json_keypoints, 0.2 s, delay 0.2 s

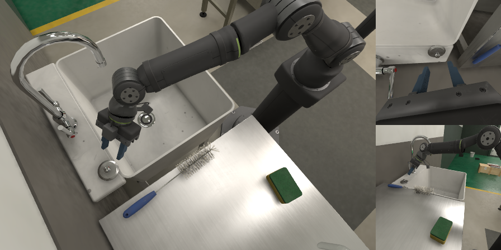R 852 -130 958, 53 21 -82, -37 93 0, 46. Camera 804 109 1594, -27 -26 -93, -81 58 7
{"arm": {"points": [788.6, -154.7, 1057.1, 863.8, -160.5, 958.1, 839.7, -98.9, 958.3]}}

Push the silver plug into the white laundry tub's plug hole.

{"arm": {"points": [795.5, -156.7, 1054.4, 870.4, -161.2, 955.5, 847.8, -102.3, 955.8]}}
